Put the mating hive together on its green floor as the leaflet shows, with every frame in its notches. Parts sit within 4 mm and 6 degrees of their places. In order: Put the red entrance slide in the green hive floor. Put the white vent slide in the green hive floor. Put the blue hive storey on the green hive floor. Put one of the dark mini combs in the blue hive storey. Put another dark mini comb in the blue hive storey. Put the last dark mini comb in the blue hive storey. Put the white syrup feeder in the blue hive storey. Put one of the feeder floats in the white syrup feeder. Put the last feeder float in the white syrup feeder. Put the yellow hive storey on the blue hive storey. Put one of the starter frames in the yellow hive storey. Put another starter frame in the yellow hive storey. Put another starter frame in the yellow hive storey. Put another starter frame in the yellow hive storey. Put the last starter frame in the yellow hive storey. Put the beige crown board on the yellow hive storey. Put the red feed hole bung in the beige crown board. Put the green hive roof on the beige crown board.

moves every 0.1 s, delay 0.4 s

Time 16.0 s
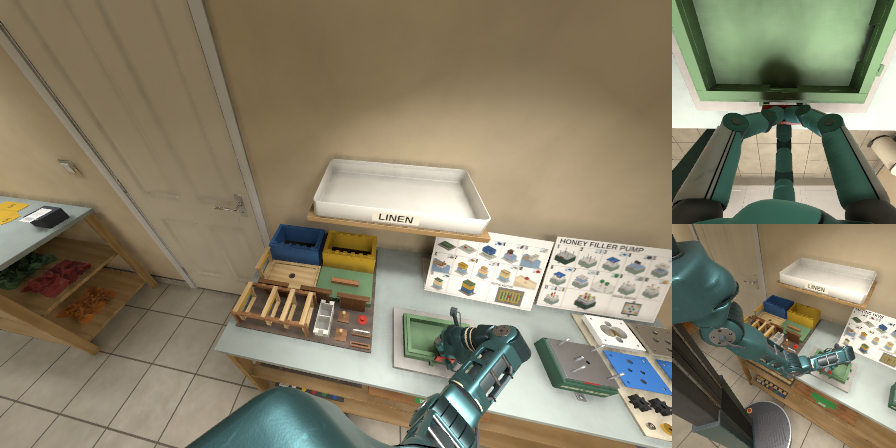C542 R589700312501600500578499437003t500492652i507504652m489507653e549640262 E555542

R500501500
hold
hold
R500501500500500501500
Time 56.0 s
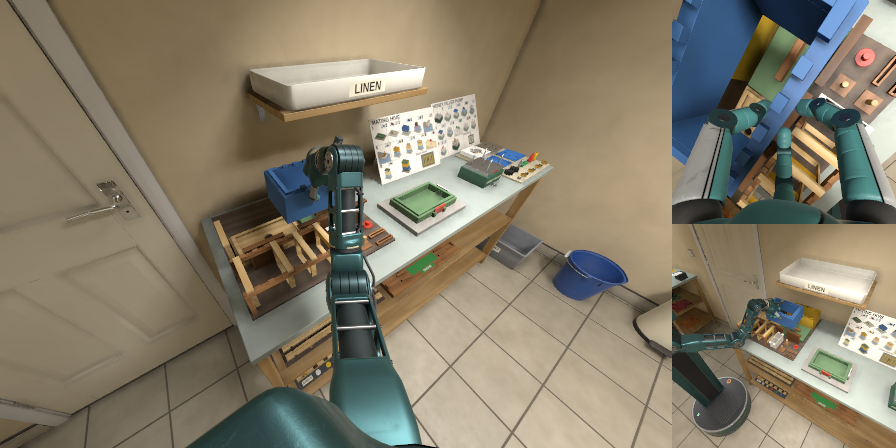C542 R488595393490587548557545431032t500477655i521512654m478513654e506605312 E555542

R500499499
hold
R500499499
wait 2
B502500500
B509500500
B520500500
B532500499
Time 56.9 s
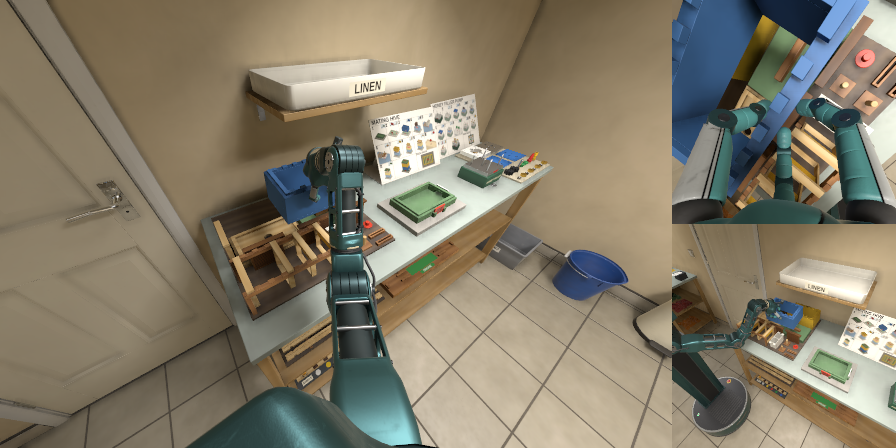C542 R488595393490587548557545431032t500477655i521512654m478513654e506605312 E555542

B543500498
B552500498
B559500498
B563500498
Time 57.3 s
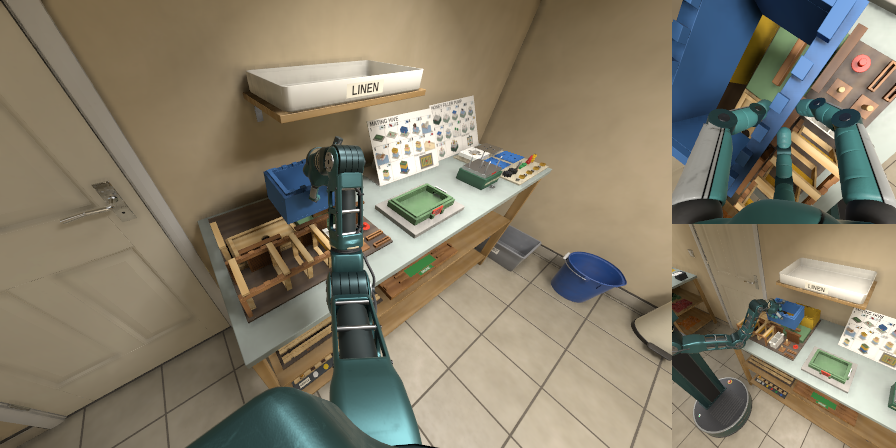C542 R488595393490587548557545431032t500477655i521512654m478513654e506605312 E555542

B566500498
B567500498
B565500498
B560500499
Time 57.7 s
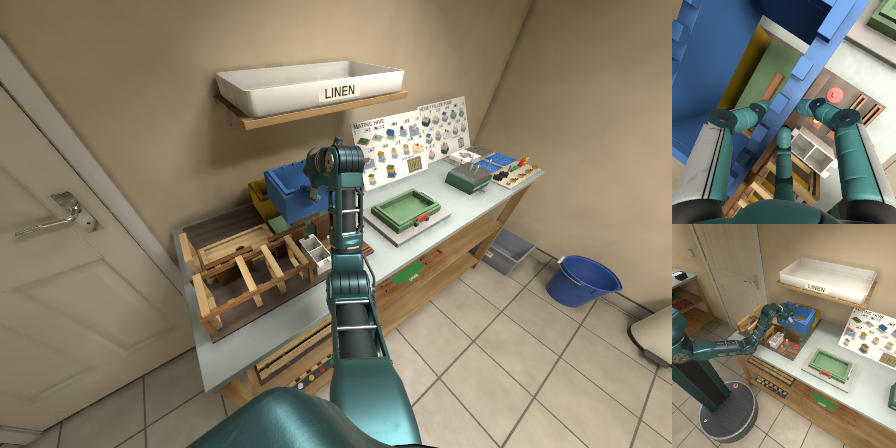C542 R488595393490587548557545431032t500477655i521512654m478513654e504605310 E555542

B553500499
B545500499
B534500499
B523500499
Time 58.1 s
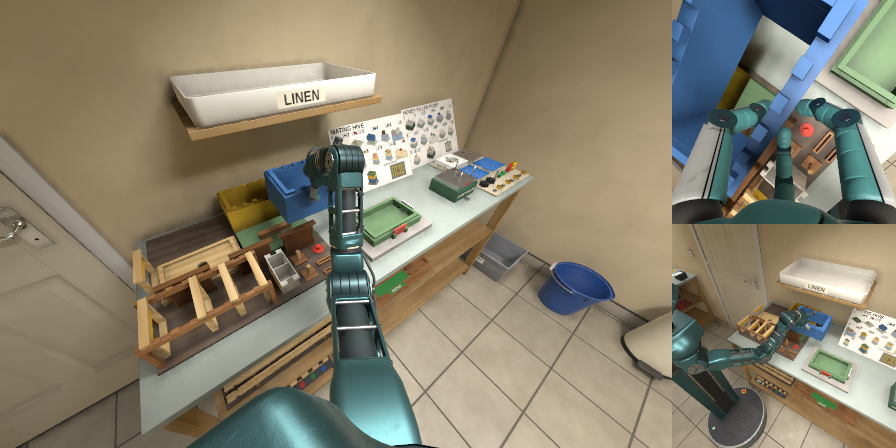C542 R488595393490587548557545431032t500477655i521512654m478513654e503605310 E555542

B512500500
hold
hold
hold
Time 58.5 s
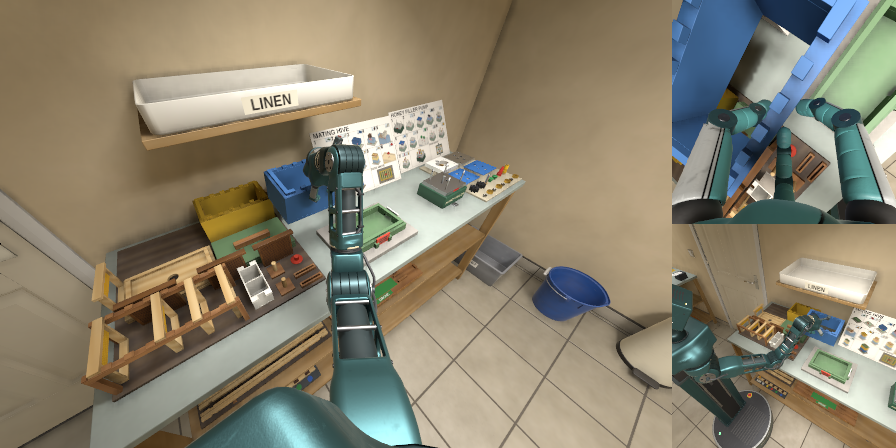C542 R488595393490587548557545431032t500477655i521512654m478513654e505605311 E555542

hold
hold
R510501498
R519502495500500500500
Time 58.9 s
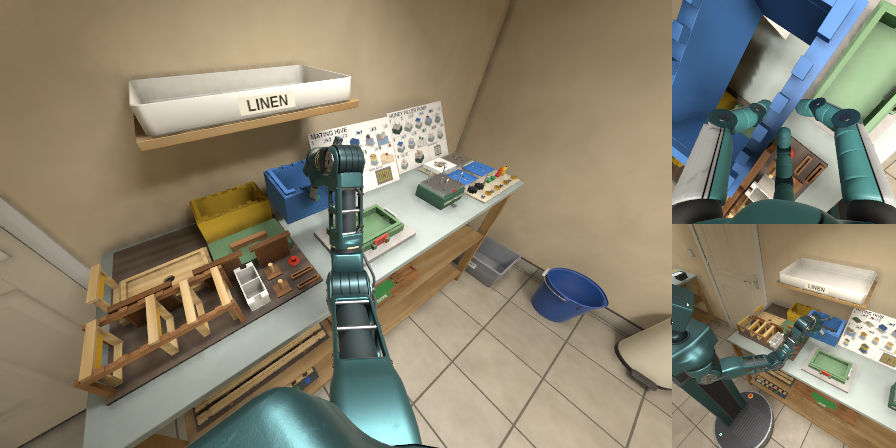C542 R488595393490587548557545431032t500477655i521512654m478513654e507605312 E555542

R530505492
R539507490499500499500
R545509490
R546508490499500499500
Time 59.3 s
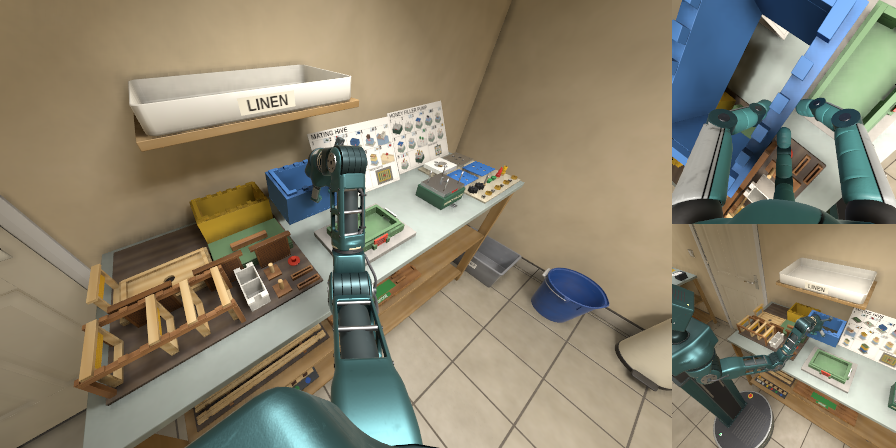C542 R490596392490587548557544431032t500477655i521512654m478513654e507605312 E555542

R547509489499500499500
R546509489498500499500
R545508490
R544508490499499499500
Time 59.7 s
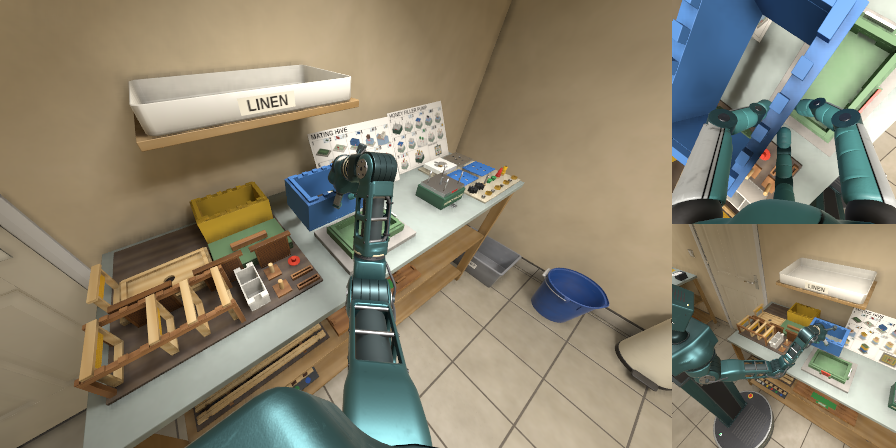C542 R507599389492588546558542430032t500477655i521512654m478513654e517608310 E555542

R536507491499499499500
R527506493499500500500
R516507496
R507509498
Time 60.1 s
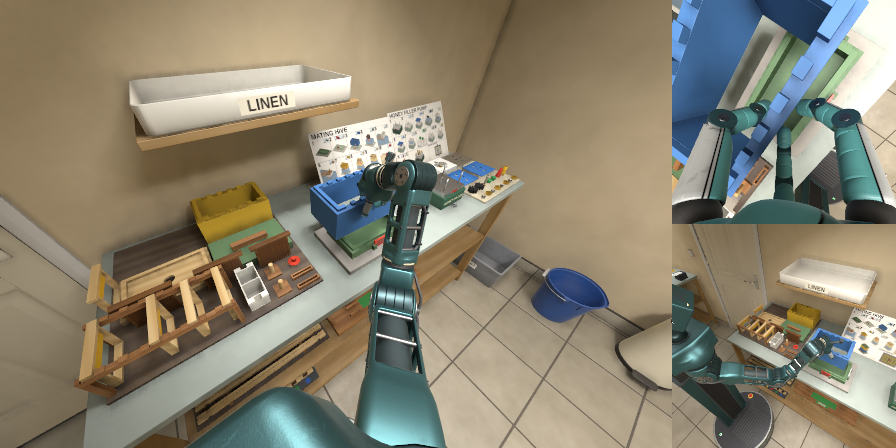C542 R526604385493590544559539429032t500477655i521512654m478513654e529610307 E555542

R502506499
hold
hold
R499500499501501499500
